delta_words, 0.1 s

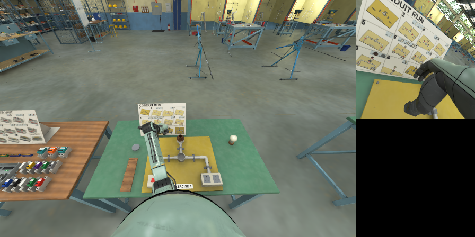R -136 781 586, 1 100 0, 45 0 89, 78, tips 19 7 149, 31 105 150, 8 104 149, -13 48 79. Base. Head 0 45. Camera 891, 0 71 71, 100 0 0

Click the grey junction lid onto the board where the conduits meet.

R left 65 near 12 ccw 11 open 1t500499500i500500500m500500500r500500500 B500500500
